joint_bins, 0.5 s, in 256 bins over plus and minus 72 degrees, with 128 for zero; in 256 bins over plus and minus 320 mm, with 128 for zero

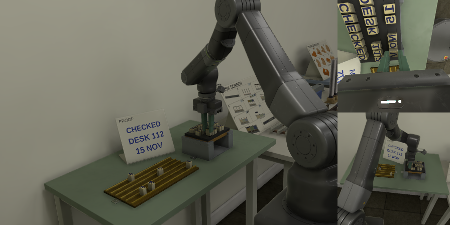R joints 20 53 70 0 57 70, 591 -266 121, 0 0 -100, -100 0 0, 19. Torso joints 504. Base. Camera -202 784 609, 66 -69 -30, -73 -68 -6

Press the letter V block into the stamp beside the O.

128 130 128 128 125 128 0 128 128 128 128
